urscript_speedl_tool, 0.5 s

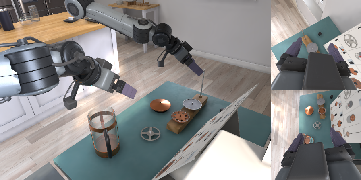R -68 308 507, 43 71 56, 80 0 -60, 94. L 235 389 789, 70 71 6, 9 0 -100, 94. Base. Camera 636, -3 53 85, 100 6 0

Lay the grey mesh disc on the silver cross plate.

speedl(in_tool([-0.016, -0.001, 0.016, 0.00, 0.00, 0.00]), a=5) # right
rq_move(0) # right
speedl(in_tool([-0.015, 0.000, 0.017, 0.00, 0.00, 0.00]), a=5) # left
rq_move(0) # left
set_base([0.000, 0.000, 0.000])
